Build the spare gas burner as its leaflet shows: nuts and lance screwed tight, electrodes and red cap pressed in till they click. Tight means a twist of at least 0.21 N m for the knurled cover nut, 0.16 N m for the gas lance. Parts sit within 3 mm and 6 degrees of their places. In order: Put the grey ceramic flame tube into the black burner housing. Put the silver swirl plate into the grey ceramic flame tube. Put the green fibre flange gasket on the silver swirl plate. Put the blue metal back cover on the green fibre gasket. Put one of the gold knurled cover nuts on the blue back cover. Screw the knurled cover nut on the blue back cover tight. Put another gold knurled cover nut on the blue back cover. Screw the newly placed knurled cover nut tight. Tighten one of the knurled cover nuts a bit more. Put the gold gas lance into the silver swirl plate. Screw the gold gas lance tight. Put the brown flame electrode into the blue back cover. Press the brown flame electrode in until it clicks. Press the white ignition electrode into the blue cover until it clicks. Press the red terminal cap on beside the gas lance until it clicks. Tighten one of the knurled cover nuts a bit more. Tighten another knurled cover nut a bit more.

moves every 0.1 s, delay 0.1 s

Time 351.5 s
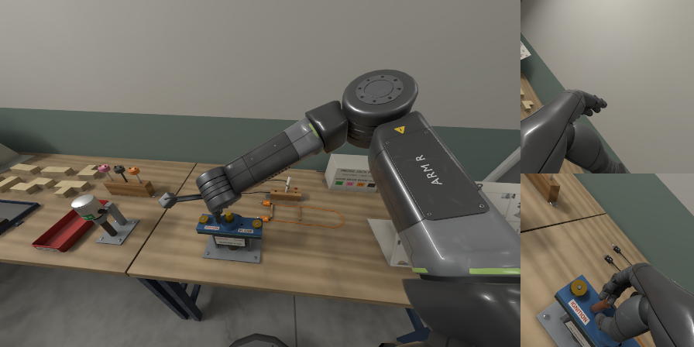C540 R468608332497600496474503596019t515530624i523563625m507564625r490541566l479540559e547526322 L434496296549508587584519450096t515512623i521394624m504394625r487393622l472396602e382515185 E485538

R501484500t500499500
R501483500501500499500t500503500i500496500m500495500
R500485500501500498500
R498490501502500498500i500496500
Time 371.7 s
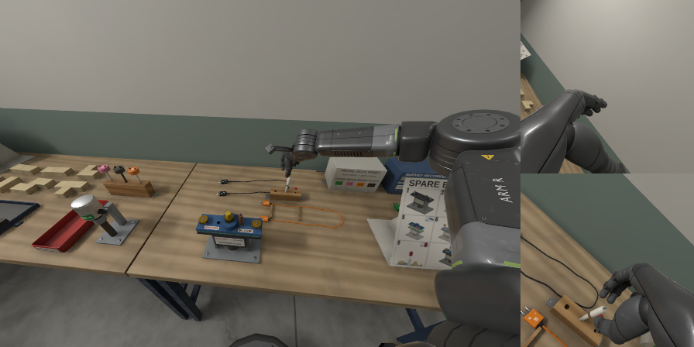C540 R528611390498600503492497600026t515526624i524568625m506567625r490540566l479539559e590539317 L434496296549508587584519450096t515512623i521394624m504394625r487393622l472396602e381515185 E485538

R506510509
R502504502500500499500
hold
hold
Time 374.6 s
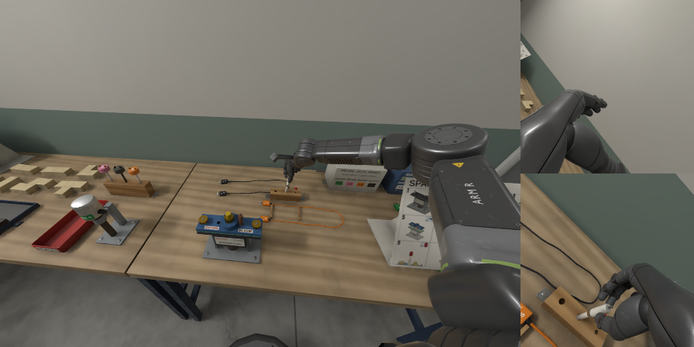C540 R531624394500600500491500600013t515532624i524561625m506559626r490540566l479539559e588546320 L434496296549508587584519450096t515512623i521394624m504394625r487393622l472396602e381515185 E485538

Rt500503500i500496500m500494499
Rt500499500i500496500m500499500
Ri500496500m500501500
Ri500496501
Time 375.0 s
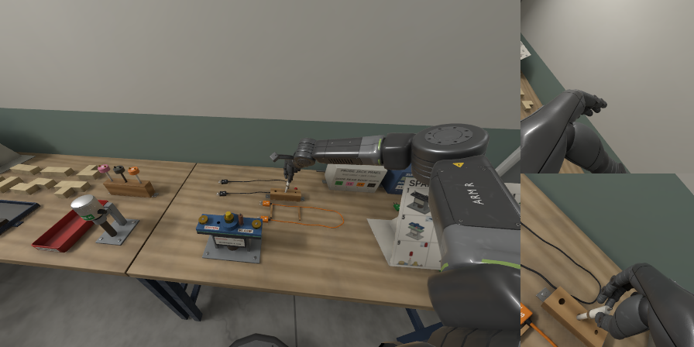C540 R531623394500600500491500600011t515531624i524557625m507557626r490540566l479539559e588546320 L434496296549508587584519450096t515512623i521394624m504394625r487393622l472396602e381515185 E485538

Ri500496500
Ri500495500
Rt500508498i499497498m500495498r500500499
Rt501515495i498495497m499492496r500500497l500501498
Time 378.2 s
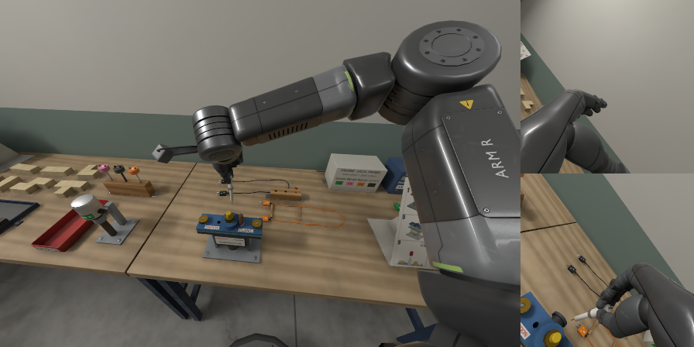C540 R473580339510599509476493597001t516537623i523549623m506557626r490543556l478542551e551512315 L434496296549508587584519450096t515512623i521394624m504394625r487393622l472396602e382515186 E485538

R474520476501498499500t496515494i500499500
R486524487
R496521496
R501512500
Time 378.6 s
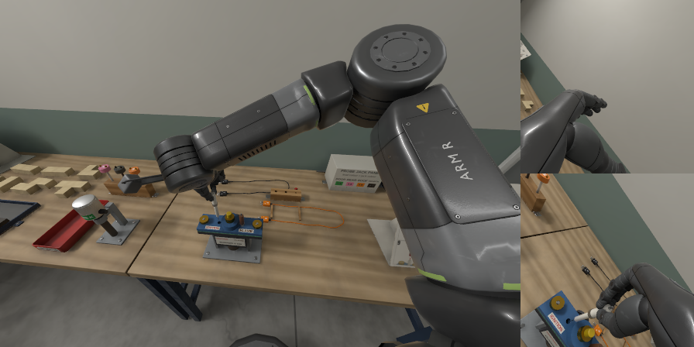C539 R466589332511599511475492596001t515537623i523549624m506557626r490543556l478542551e541515316 L434496296549508587584519450096t515512623i521394624m504394625r487393622l472396602e382515186 E485538

hold
hold
R501499500m500485492
hold
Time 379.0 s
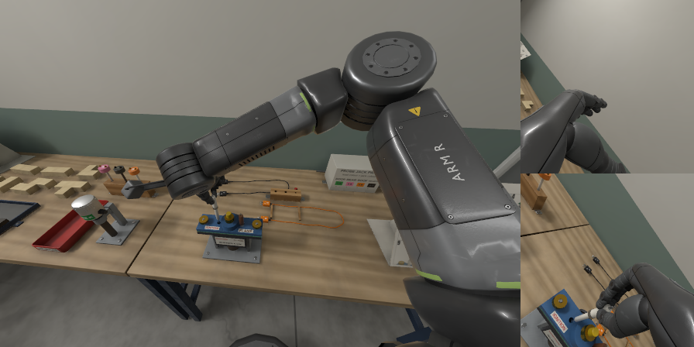C539 R466590332510599511475492596001t515537623i523548624m506557626r490543556l478542551e540515316 L434496296549508587584519450096t515512623i521394624m504394625r487393622l472396602e382515186 E485538

R501501501501499501500
R502503501t497516494i500501500m498486493
R502504501
R501504501
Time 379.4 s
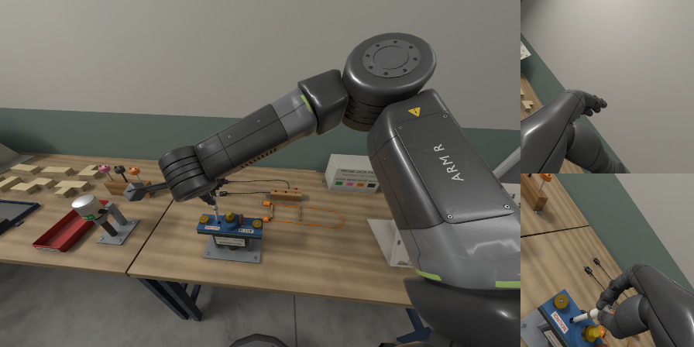C539 R466591332510599511474491596002t513536623i523548623m509558626r490543556l478542551e541516317 L434496296549508587584519450096t515512623i521394624m504394625r487393622l472396602e382515186 E485538

R501505500t500516494i500502501m497484492
R501505500
R501505500
R501504500
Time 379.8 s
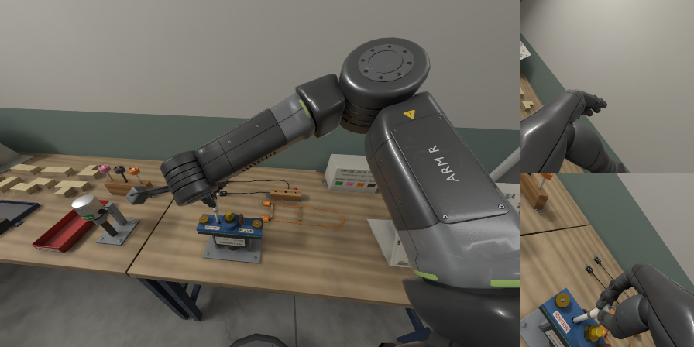C539 R466593332509599512474491596003t513536623i523548624m509558626r490543556l478542551e540517317 L434496296549508587584519450096t515512623i521394624m504394625r487393622l472396602e382515186 E485538

R501505500t501517494
R501505501
R501505501
R501499500
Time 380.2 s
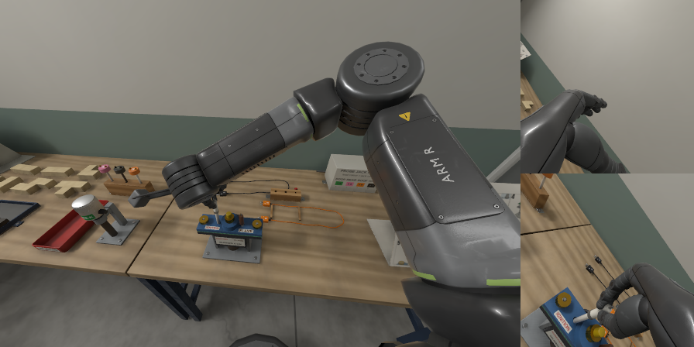C539 R466595333509599512474491596002t513536623i522548624m509558626r490543556l478542551e540518318 L434496296549508587584519450096t515512623i521394624m504394625r487393622l472396602e382515186 E485538

Rt502517494m496484491
hold
Rm497482490
hold
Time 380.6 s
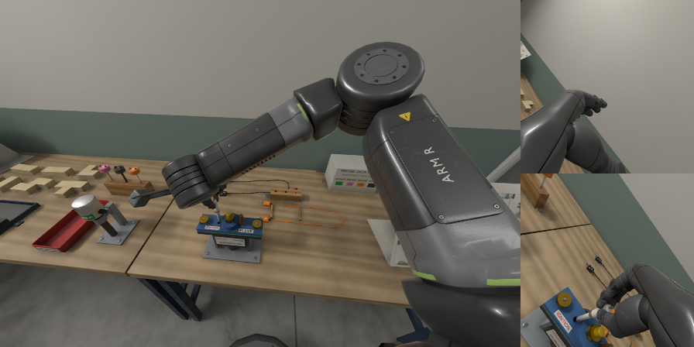C539 R466595332510599511474491596001t516537623i523550624m504557625r490543556l478542551e540518318 L434496296549508587584519450096t515512623i521394624m504394625r487393622l472396602e382515186 E485538

Rt498515494i500498499m501484491
Rm499485492
hold
Ri500502501
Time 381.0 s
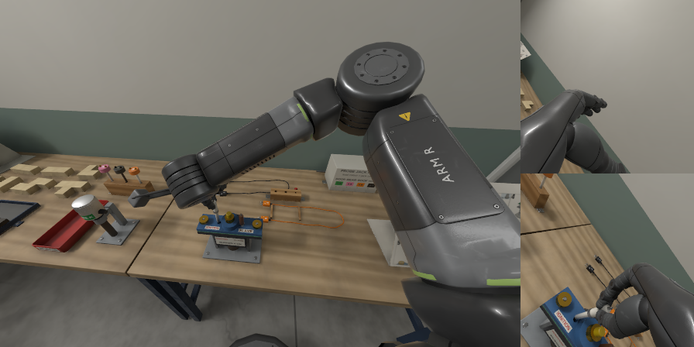C539 R466594332510599511474491596003t515535624i523549624m510557625r490543556l478542551e540518318 L434496296549508587584519450096t515512623i521394624m504394625r487393622l472396602e382515186 E485538

hold
hold
R501501500
R501502500
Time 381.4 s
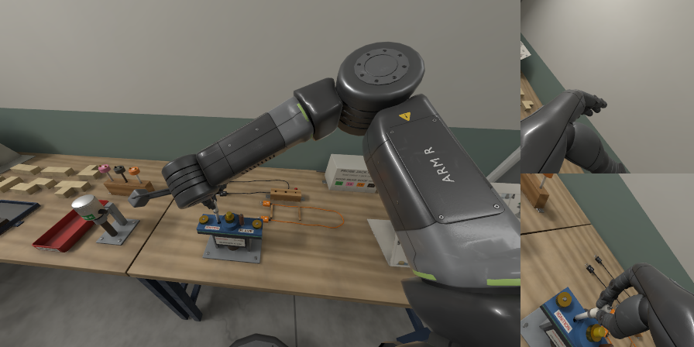C539 R466594332509599511474491596003t515535624i523550624m510557625r490543556l478542551e540518318 L434496296549508587584519450096t515512623i521394624m504394625r487393622l472396602e382515186 E485538

R501504500501501501500t500518494i500501500m495484491
R501504501
R502505500
R502504500t499513495i498493497m504487493
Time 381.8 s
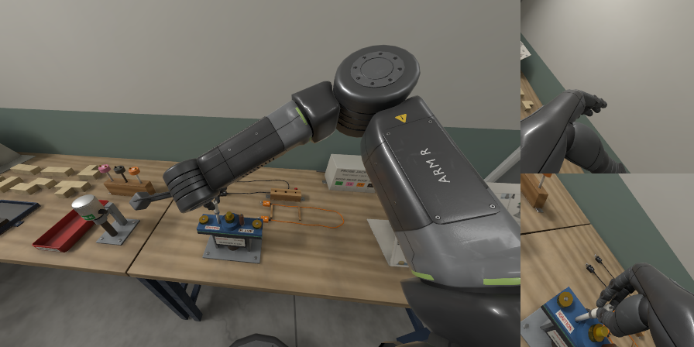C539 R466596332509599512475490596000t518541623i523552625m500555624r490543556l478542551e539519318 L434496296549508587584519450096t515512623i521394624m504394625r487393622l472396602e382515186 E485538

R501504500t499512495m505492497
R501504501t497507497i499495498m504494498
R501505501501500500500m501491497
R501504500i500499499m500489495
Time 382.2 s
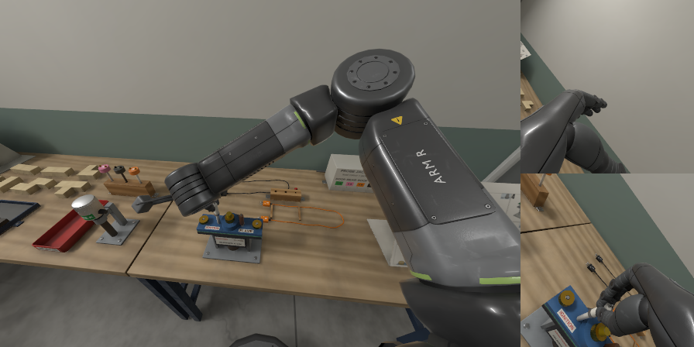C539 R466599332509599513475490596000t518539623i523549624m505559626r490543556l478542551e539520319 L434496296549508587584519450096t515512623i521394624m504394625r487393622l472396602e382515186 E485538

R501502500t500510497
hold
Rt500511496m500488495
Ri499497500
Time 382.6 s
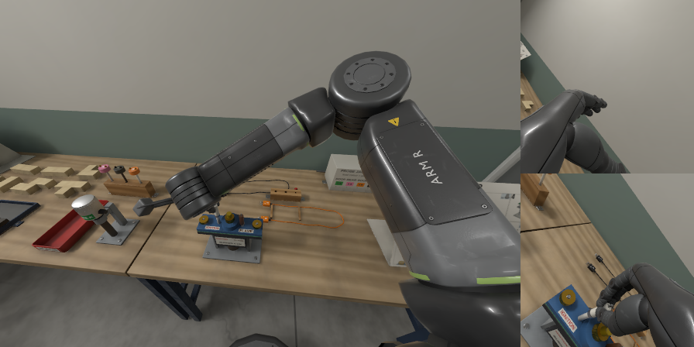C539 R466599332509599513475489596001t518539623i523550624m505558626r490543556l478542551e538520319 L434496296549508587584519450096t515512623i521394624m504394625r487393622l472396602e382515186 E485538

Rt500511495i499497499m500488494
Rt500512495
Rm500487494
Rt501513495
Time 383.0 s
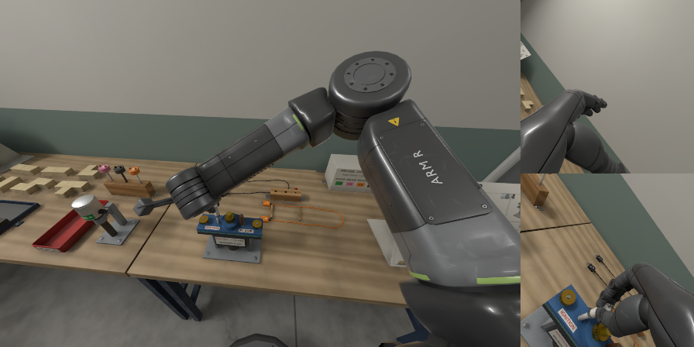C539 R466599332509599513475489596000t519538623i523550624m506558626r490543556l478542551e538520319 L434496296549508587584519450096t515512623i521394624m504394625r487393622l472396602e382515186 E485538

hold
Rm499487493
Rt501514494
Ri499497499m499486493
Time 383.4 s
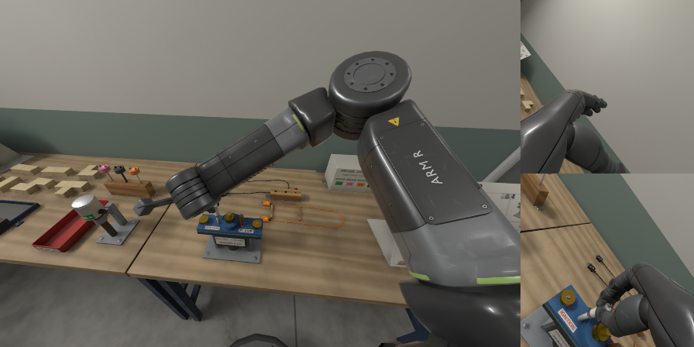C539 R466599332509599513475489596000t519539623i523550624m506558626r490543556l478542551e538520319 L434496296549508587584519450096t515512623i521394624m504394625r487393622l472396602e382515186 E485538

R501501501t502519492i498494498m500485492
R502506501t502522490i498492496m500483491
R502511500
R501515500t501523490m499483491
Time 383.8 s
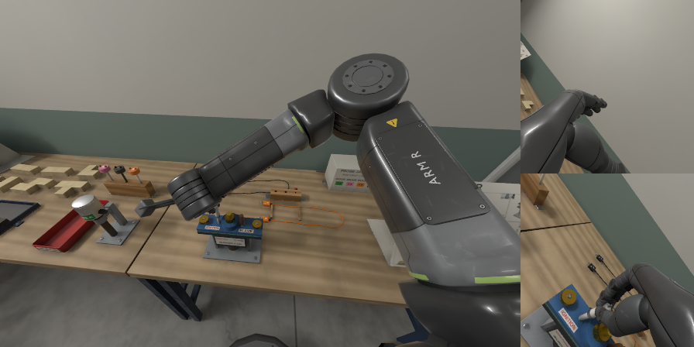C539 R466601332509599513475489596000t520539623i524550624m506557626r490543556l478542551e538521319 L434496296549508587584519450096t515512623i521394624m504394625r487393622l472396602e382515186 E485538

R500516501i497492497
R501515501e494507502
R501512500t497521490i496488495m502486493
R501508500
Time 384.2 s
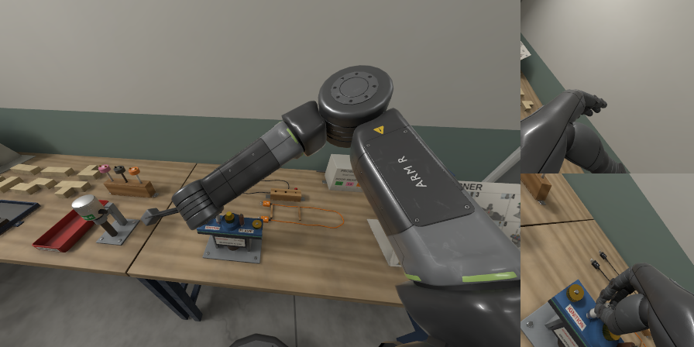C539 R466607333509599513475489596000t522542622i524553625m503554625r490543556l478542551e536525320 L434496296549508587584519450096t515512623i521394624m504394625r487393622l472396602e382515186 E485538

R501506500e499512504
R501508500e501516506
R501510500e501516506
R500511500
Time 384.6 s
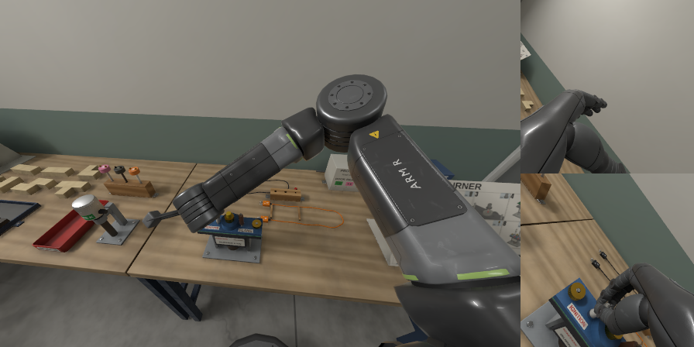C539 R466608333509599514475488596000t523542622i523552625m505554625r490543556l478542551e536528322 L434496296549508587584519450096t515512623i521394624m504394625r487393622l472396602e381515186 E485538

R500512501
hold
hold
R500509501
R500507501
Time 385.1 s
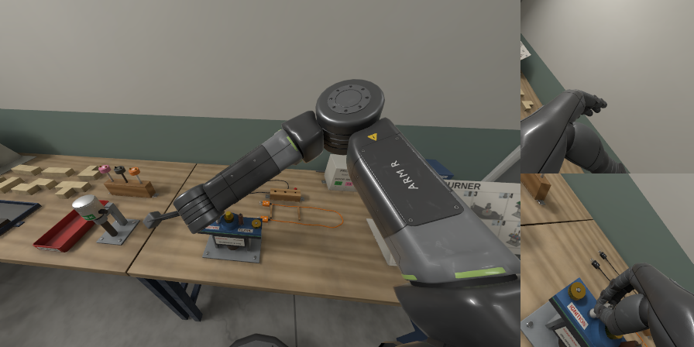C539 R466609333508599515475488596000t523542622i523552625m505554624r490543556l478542551e536529323 L433496296549508587584520450096t515512623i521394624m504394625r487393622l472396602e381516187 E485538

R500504501
R500502500
R500499500
R500497501
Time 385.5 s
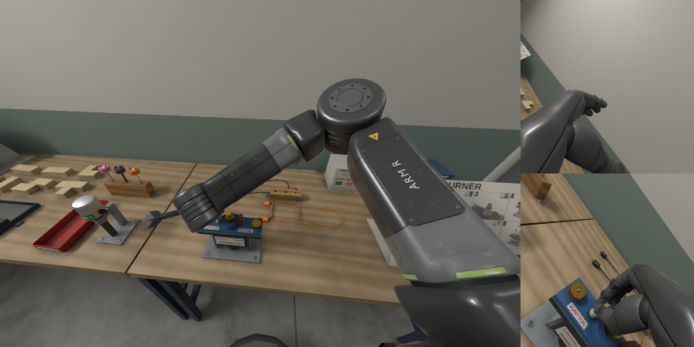C539 R466608333509599514475489596000t523541622i523552625m505554625r490543556l478542551e537529323 L433496296549508587584519450096t515512623i521394624m504394625r487393622l472396602e381515186 E485538

hold
hold
R500497500
R499496501
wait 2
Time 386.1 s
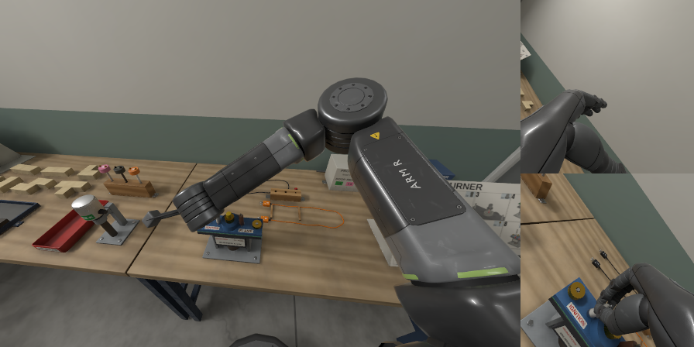C539 R466608332509599513475490596000t523541622i523552625m505554625r490543556l478542551e537529322 L434496296549508587584519450096t515512623i521394624m504394625r487393622l472396602e381515186 E485538

R500497500t497516494i498490496m500490495
R500498500500499500500t499506498i499496499m500496498
Rt500499500i500501500m500501500
Rt500499500
Rt499498500i500502500m500502500
Rt499498500i500502500m500502500
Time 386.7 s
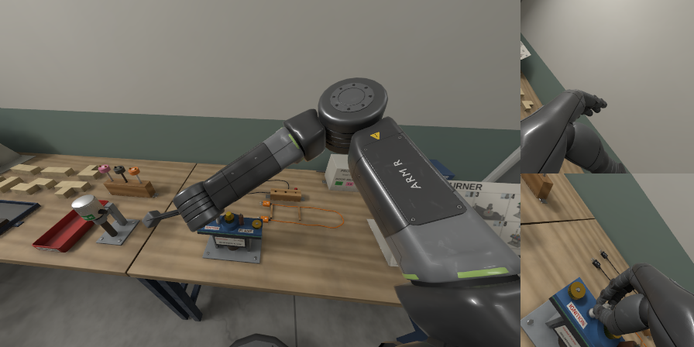C539 R466608332509599513474490596000t524540623i524553625m504556626r490543556l478542551e537529322 L434496296549508587584519450096t515512623i521394624m504394625r487393622l472396602e382515186 E485538

Rt498494500i500508500m500506499r500499502l500499501
Rt494491501i500508500m501507499r500497503
Rt494493501m502506499r500498506l501498505
Rt494497501m502502500r500499504l501499503
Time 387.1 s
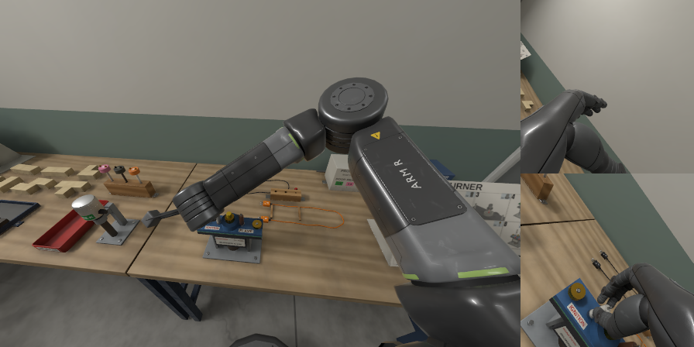C539 R466608332509599513474490596011t522534623i524560625m505561625r490541557l478541552e538529322 L434496296549508587584519450096t515512623i521394624m504394625r487393622l472396602e382515186 E485538

R502496501r500500503l500499503
R502488501r500501504l500499504
R502474501500500501500r500500504e507484495
R503458502501499501500l501500504e513474491
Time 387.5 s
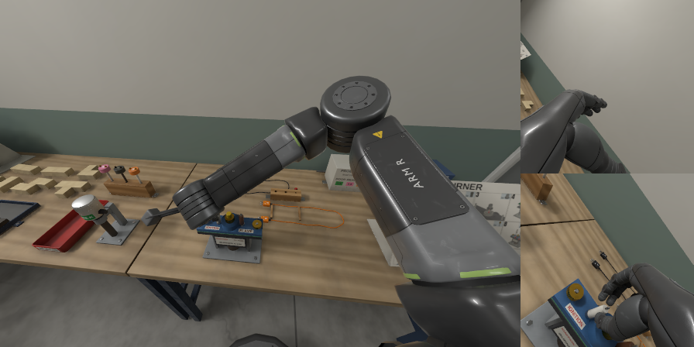C539 R466605332509599513474490596017t516531624i524562625m507563625r490540563l478539557e539526321 L434496296549508587584519450096t515512623i521394624m504394625r487393622l472396602e382515186 E485538

R503460502r500500502e515488497
R503479501e512515508
Re507535515
R501501501e504542515
